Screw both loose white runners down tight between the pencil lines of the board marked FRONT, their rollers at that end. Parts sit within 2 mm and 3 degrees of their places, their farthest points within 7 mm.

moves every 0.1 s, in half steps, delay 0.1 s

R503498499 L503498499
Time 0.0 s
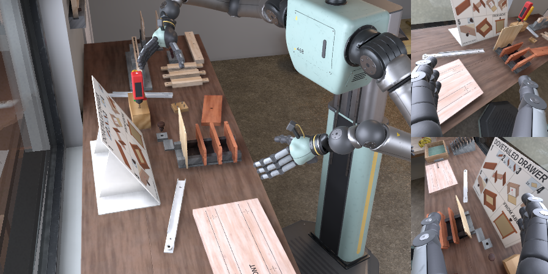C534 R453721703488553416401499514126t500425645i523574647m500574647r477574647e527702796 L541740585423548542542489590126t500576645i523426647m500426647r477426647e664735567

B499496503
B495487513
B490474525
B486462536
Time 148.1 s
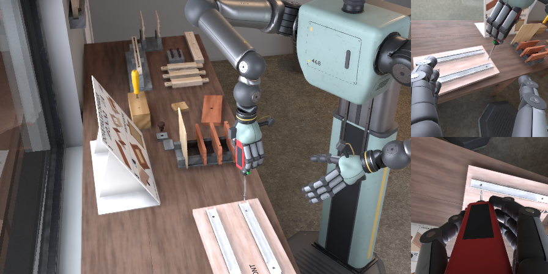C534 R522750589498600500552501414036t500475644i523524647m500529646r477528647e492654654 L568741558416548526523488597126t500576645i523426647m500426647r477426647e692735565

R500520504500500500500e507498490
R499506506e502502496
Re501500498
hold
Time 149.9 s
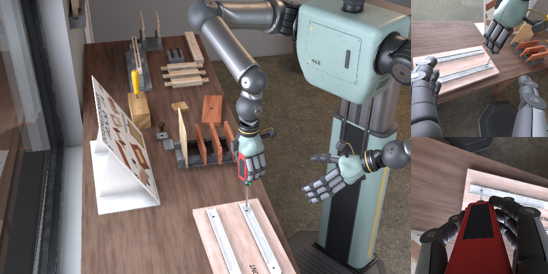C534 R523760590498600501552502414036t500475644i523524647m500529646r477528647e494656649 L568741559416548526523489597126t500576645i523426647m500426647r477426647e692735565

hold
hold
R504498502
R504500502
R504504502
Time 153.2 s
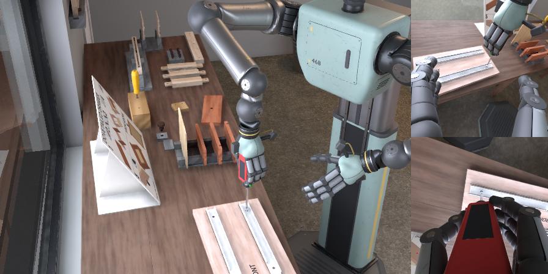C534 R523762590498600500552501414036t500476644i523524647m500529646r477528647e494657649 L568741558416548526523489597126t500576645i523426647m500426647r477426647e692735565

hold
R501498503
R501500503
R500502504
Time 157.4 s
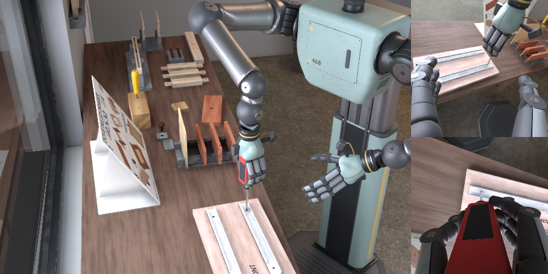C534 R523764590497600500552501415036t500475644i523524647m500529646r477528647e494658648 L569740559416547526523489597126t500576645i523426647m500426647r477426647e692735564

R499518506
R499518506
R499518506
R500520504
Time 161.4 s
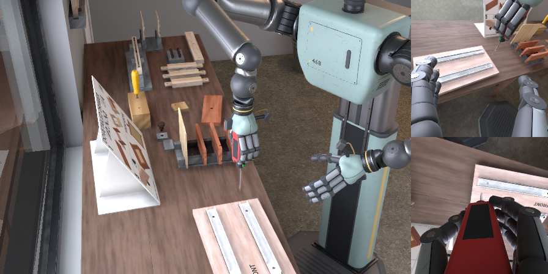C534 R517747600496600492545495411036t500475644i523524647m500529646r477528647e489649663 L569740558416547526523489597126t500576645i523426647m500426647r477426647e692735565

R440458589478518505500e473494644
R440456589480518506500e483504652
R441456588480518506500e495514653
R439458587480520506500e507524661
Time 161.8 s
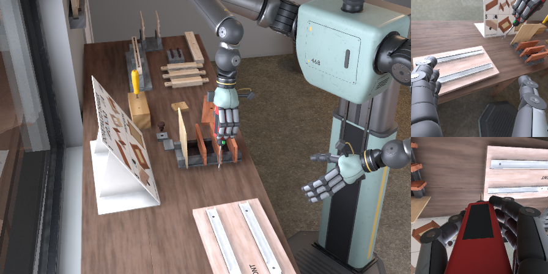C534 R505739616490597479535483408036t500475644i523524647m500529646r477528647e483647695 L568740559416547526523489597126t500576645i523426647m500426647r477426647e692735565

R439458587478520505500e522542657
R439458589478520505500e536558656
R439458589480518506500e548568648
R441458588480518506500e561578634
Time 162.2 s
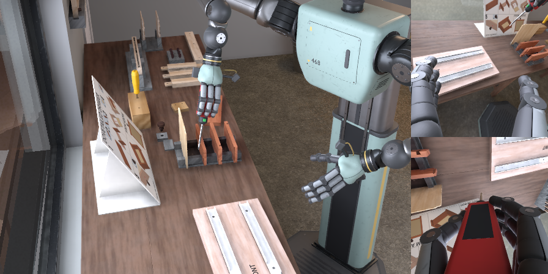C534 R490729637481591463521467408036t500475644i523524647m500529646r477528647e487656731 L568740559416548526523489597126t500576645i523426647m500426647r477426647e692735565

R442458586478520505500
R442460586480522504500
R439460587484522502500
R440462585487522501500
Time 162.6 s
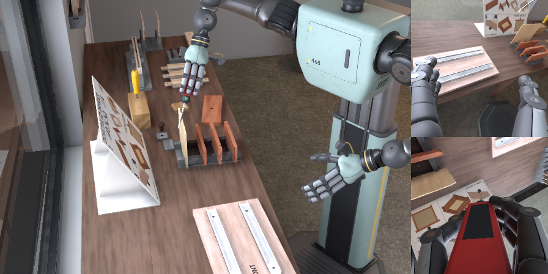C534 R477720656472584453509454412036t500475644i523524647m500529646r477528647e502675757 L568740559416548526523489597126t500576645i523426647m500426647r477426647e692735564

R443466584489524500500e549544537
R445468585495526498500e544512533
R445468585495526496500e543486532
R445470585498528495500e534470526
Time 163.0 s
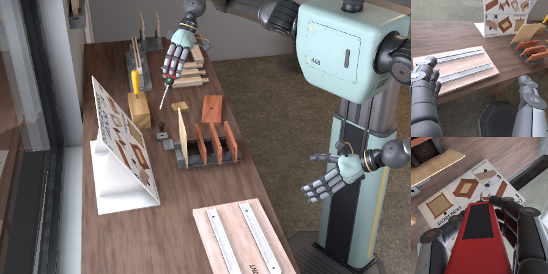C534 R464714674466581452493447415036t500475644i523524647m500529646r477528647e514686767 L568740559416548526523489597126t500576645i523426647m500426647r477426647e692735564

R445472585501530492500e526458520
R443470584502530490500e520448513 Le500498500
R445474583503530488500e515446507
R443472584505530489500e509442504
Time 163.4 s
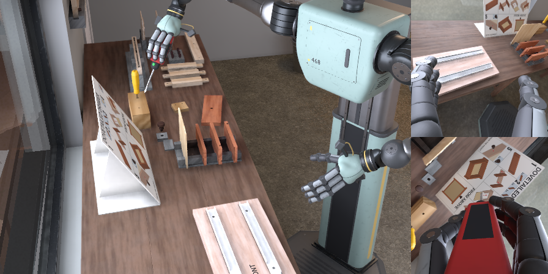C534 R452709693462584460471448419036t500475644i523524647m500529646r477528647e521678772 L568740559416548526523489597126t500576645i523426647m500426647r477426647e692735565

R441472588505532489500e505438498
R443472588503532488500e500438491
R442472590503532488500e495442487
R442476586505530489500e487440479
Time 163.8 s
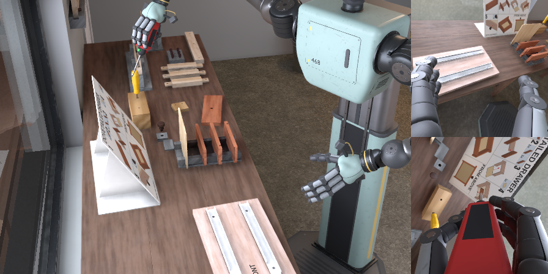C534 R439704712463588471448454428036t500475644i523524647m500529646r477528647e522665772 L568740559416548526523489597126t500576645i523426647m500426647r477426647e692735564

R445480583505532489500e483444475
R451490576504532486500e479444469
R458506569505534485500e475442463
R468524556506534483500e473446457
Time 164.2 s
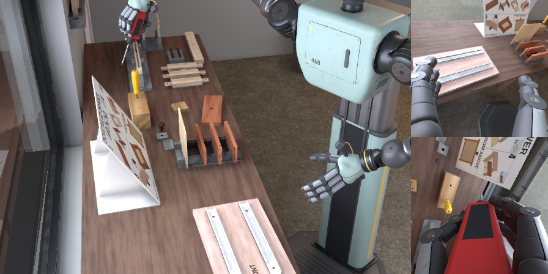C534 R427702731466592482428462441036t500475644i523524647m500529646r477528647e519653766 L568740559416548526523489597126t500576645i523426647m500426647r477426647e692735564

R481540542506532481500e471456457
R491560529507532479500e468464455
R502576516508532477500e466472454
R510586507506530476500e462482452
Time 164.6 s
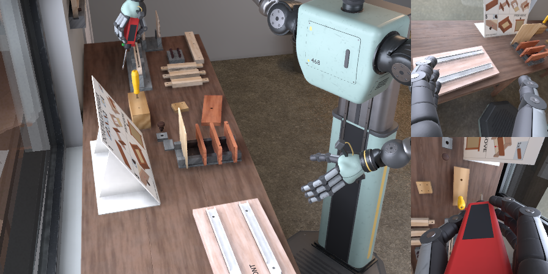C534 R422713739478597493412477459036t500475644i523524647m500529646r477528647e512643757 L568740559416548526523489597126t500576645i523426647m500426647r477426647e692735564

R517594501506528476500e455504458
R519594497506528476500e453526464
R519592497505528478500e450538465
R514580498503520484500
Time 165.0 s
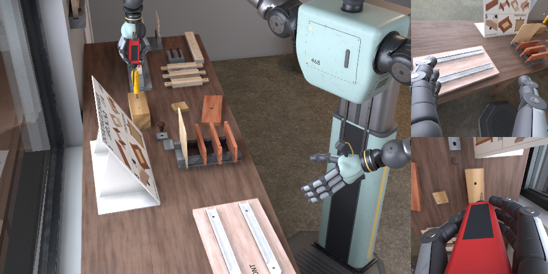C534 R425733739495600500402495479036t500475644i523524647m500529646r477528647e503643748 L568740559416548526523489597126t500576645i523426647m500426647r477426647e692735565

R509558500501510492500
R506532501
R506510501
hold
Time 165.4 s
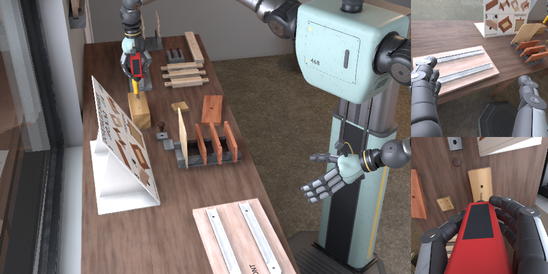C534 R426745740502600502401502487036t500475644i523524647m500529646r477528647e497650744 L568740559416548526523489597126t500576645i523426647m500426647r477426647e692735564

hold
hold
hold
hold
R505494498
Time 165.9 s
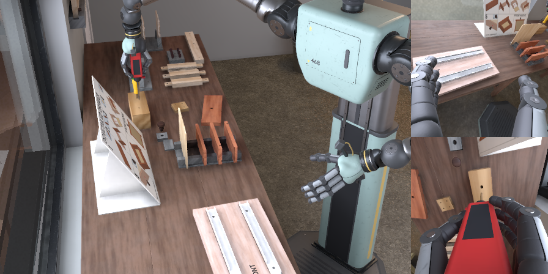C534 R426745739501600502401501486036t500475644i523524647m500529646r477528647e497650745 L568740559416548526523489597126t500576645i523426647m500426647r477426647e692735564

R508494497
hold
hold
hold
R500508496
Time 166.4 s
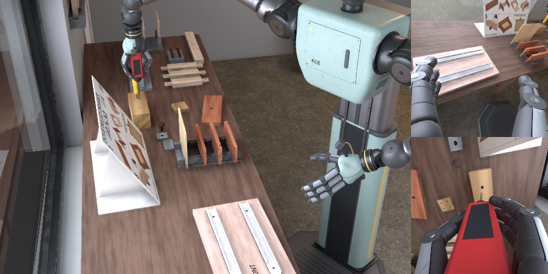C534 R427745739501600502401501486036t500475644i523524647m500529646r477528647e498650745 L568740559416548526523489597126t500576645i523426647m500426647r477426647e692735564

R500520491
R502524490
R501522492
R502518495
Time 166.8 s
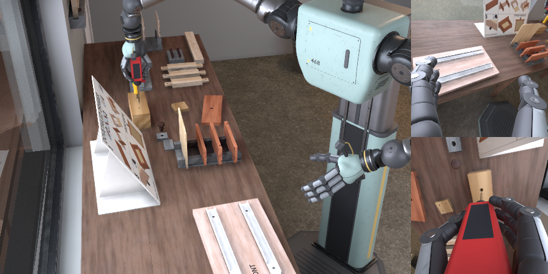C534 R426749738501600502401501486036t500475644i523524647m500529646r477528647e496652744 L568740559416548526523489597126t500576645i523426647m500426647r477426647e692735564

R503516497
R504514500
R504512502
hold
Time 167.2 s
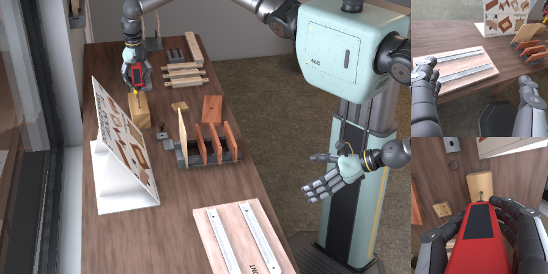C534 R426754737501600502401501486036t500475644i523524647m500529646r477528647e495654744 L568740559416548526523489597126t500576645i523426647m500426647r477426647e692735564

hold
hold
R504510500
R504528500
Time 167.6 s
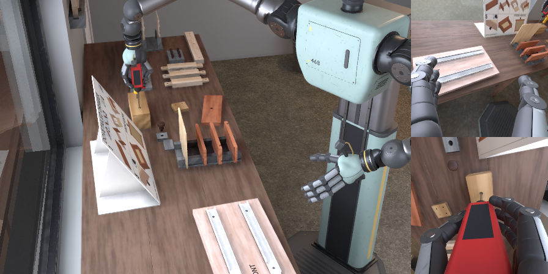C534 R426756737501600501401501486036t500475644i523524647m500529646r477528647e495655744 L568740559416548526523489597126t500576645i523426647m500426647r477426647e692735564

R504538500
R503540499
R504536500
R503530499
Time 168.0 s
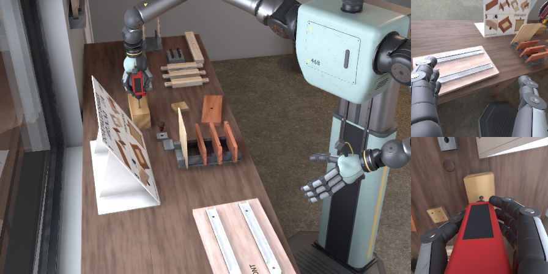C534 R426765737501600502401502486036t500475644i523524647m500529646r477528647e494659744 L568740559416548526523489597126t500576645i523426647m500426647r477426647e692735564

R503520499
R504514500
hold
R504506502
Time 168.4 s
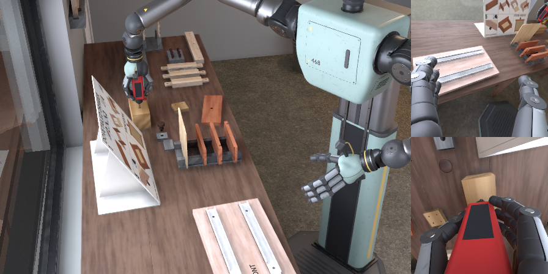C534 R426769737501600502401501486036t500475644i523524647m500529646r477528647e492661743 L568740559416548526523489597126t500576645i523426647m500426647r477426647e692735564

hold
hold
hold
hold
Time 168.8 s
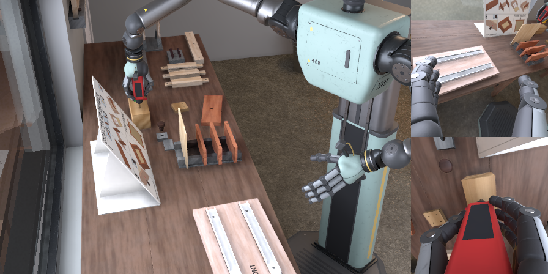C534 R426769737501600502401501486036t500475644i523524647m500529646r477527647e492661742 L568740559416548526523489597126t500576645i523426647m500426647r477426647e692735564

R504502502t500522492i500486496m500493499r500487497
R504498502t500507498i500496499m500498499r500496499
Rt500499500i500501500m500501500r500501500
hold
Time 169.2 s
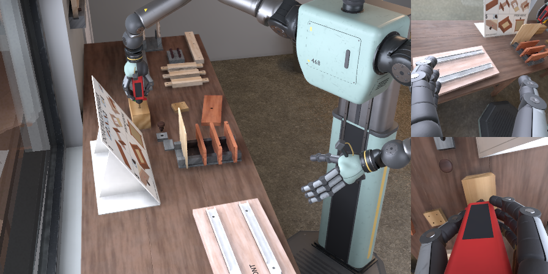C534 R426769737501600502401501486037t500475645i523524647m500530646r477528647e492661743 L568740559416548526523489597126t500576645i523426647m500426647r477426647e692735564

Ri500501500m500501500r500501500
R504494500t500500499i500501500m500501500
R502478501t500497500i500503500m500503500r500503500
R502456501t500491500i500510500m500508501r500507500
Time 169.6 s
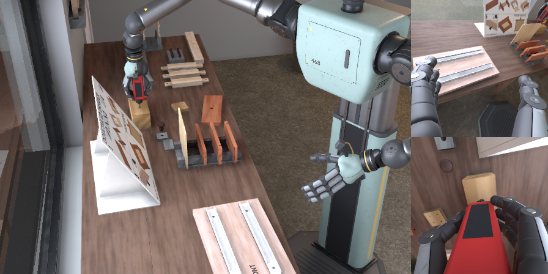C534 R427768737501600502401501486041t500473644i523526647m500532646r477530647e493661743 L568740559416548526523489597126t500576645i523426647m500426647r477426647e692735564

R503430499t500486500i500513499m500511500r500511499
R504418500t500487500i500512499m500510500
R503410499t500492500i500506500m500506500r500505500
R504414500m500502500r500501500
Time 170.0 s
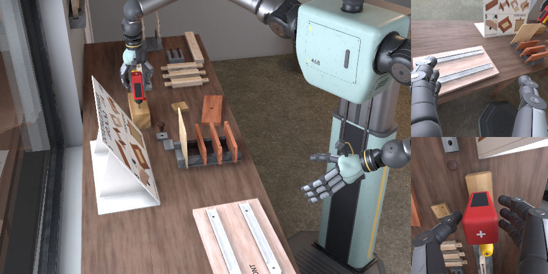C534 R426753737501600501401501486064t500461645i523539646m500542646r477540646e495656745 L568740559416548526523489597126t500576645i523426647m500426647r477426647e692735564

R503414499m500499500e508452486
R508414497m500498500e513442482
R526418492m500497500e526434490
R546430485e539436502
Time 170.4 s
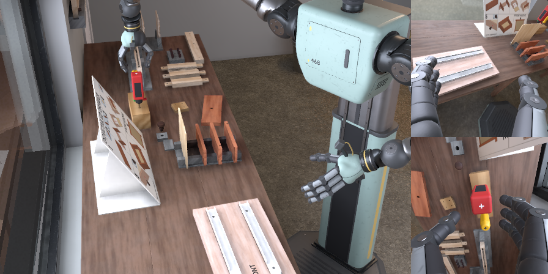C534 R427736737501600501401501486066t500459645i523540647m500542646r477541646e498645743 L568740559416548526523489597126t500576645i523426647m500426647r477426647e692735564

R549448484e535452509
R538470488
R520486494
hold
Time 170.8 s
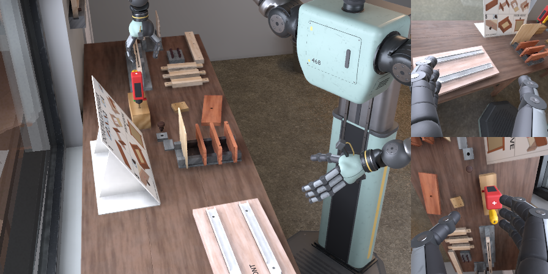C534 R436726734500600501401501486064t500459645i523540647m500540646r477541646e506635745 L568740559416548526523489597126t500576645i523426647m500426647r477426647e692735565

hold
hold
hold
hold
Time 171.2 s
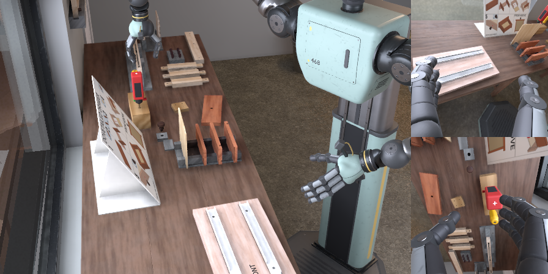C534 R435726733501600501401501486064t500459645i523540647m500540646r477541646e507635746 L568740559416548526523489597126t500576645i523426647m500426647r477426647e692735564

R504498500
hold
hold
hold
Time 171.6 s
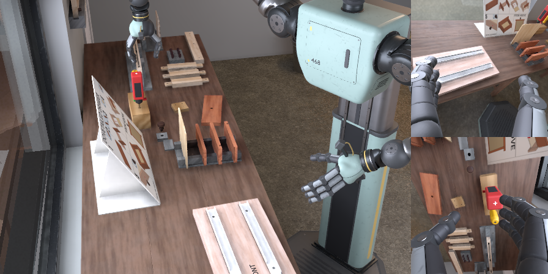C534 R436726733501600501401501486064t500459645i523540647m500540646r477541646e507635746 L568740559416548526523489597126t500576645i523426647m500426647r477426647e692735564

hold
hold
hold
hold
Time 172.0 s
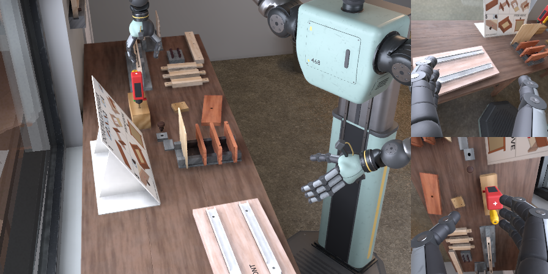C534 R436726733501600501401501486064t500459645i523540647m500540646r477541646e507635746 L568740559416548526523489597126t500576645i523426647m500426647r477426647e692735564

hold
hold
hold
hold
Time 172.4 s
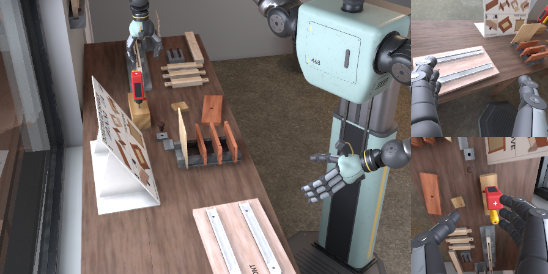C534 R436726733501600501401501486064t500459645i523540647m500540646r477541646e507635746 L568740559416548526523489597126t500576645i523426647m500426647r477426647e692735564

done
